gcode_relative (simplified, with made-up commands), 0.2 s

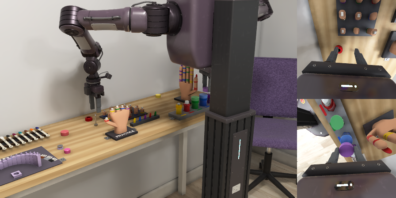R 285 -262 871, 0 0 -100, 97 -25 0, 47. L 460 300 825, -1 -1 -100, -100 -5 1, 52. Base. Camera -920 921 1364, 79 -53 -31, -56 -83 -1

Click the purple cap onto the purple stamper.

T1 G91 G1 X10.0 Y-28.5 Z-9.3 A0.0 B0.0 C0.0 S36.3
T2 G91 G1 X19.4 Y15.5 Z-14.1
